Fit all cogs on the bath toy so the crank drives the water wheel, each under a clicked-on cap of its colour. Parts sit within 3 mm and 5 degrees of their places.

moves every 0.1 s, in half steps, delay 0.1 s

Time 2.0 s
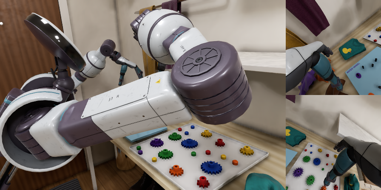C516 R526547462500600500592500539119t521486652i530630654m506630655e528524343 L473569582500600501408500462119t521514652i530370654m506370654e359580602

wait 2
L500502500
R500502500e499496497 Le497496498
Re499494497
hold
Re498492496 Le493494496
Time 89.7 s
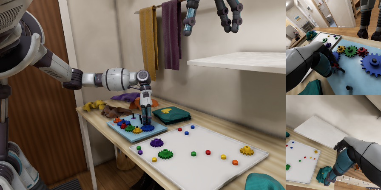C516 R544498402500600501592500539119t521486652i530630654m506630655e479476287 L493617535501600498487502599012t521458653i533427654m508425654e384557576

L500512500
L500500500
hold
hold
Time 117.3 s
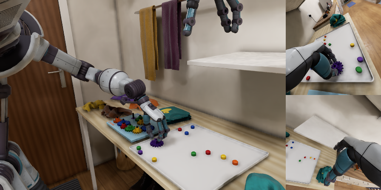C516 R544499402500600500592500539119t521486652i530630654m506630655e479475287 L504619484501600499420502559029t521466653i534417654m509417654e401545578

Lt500499500
L500504500t500498500i500501500
Lt500501500
Lt500499500m500501500
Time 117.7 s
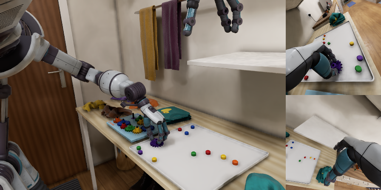C516 R544498402500600501592499539119t521486652i530630654m506630655e479476287 L504622484502600499419502559025t521464653i534419654m509419654e401546578

Lt500496499i500502499m500503499
Lt500499500i500502500m500502500
Lt500498501i500503501m500504501
hold
Lt500497500i500504500m500505500
Lt500496500i500505500
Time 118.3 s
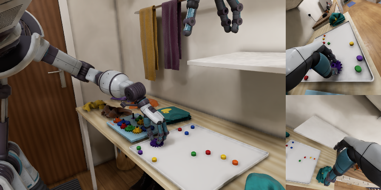C516 R544498402500600501592500539119t521486652i530630654m506630655e479476287 L504622484502600499419502559019t522462653i534422655m509423655e401546578

Lt500498499i500502499m500502499
Lt500494499i499502499m500502499
Lt501491497i499503498m499504498
Lt501490497
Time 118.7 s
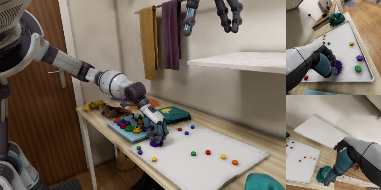C516 R544498402500600501592500539119t521486652i530630654m506630655e479476287 L504622484502600499419502559016t522461653i534424654m509425655e401546578

Lt501490497i500505499m500505498
Lt500491498
hold
Lm499506498
